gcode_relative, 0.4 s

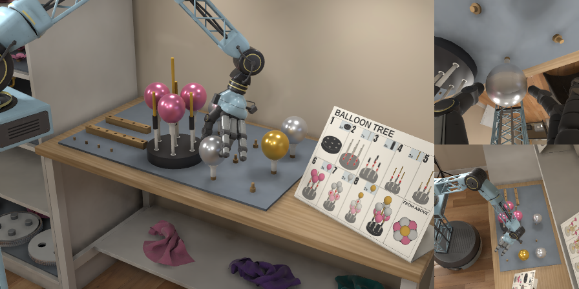R 669 -211 136, -40 14 -91, -35 -94 0, 91, tips 0 -59 176, 30 125 157, 0 56 178, -30 122 160. Camera -535 -1323 910, 67 61 -43, 68 -74 0

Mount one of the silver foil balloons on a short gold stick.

G91 G1 X-0.2 Y-0.3 Z-13.5 A0.0 B0.1 C0.0 S84.8
M100 (thumb) 0.0 4.1 0.1
M100 (index) 0.0 1.9 -2.0
M100 (middle) 0.0 -2.0 0.0
M100 (ring) 0.0 2.2 -1.8
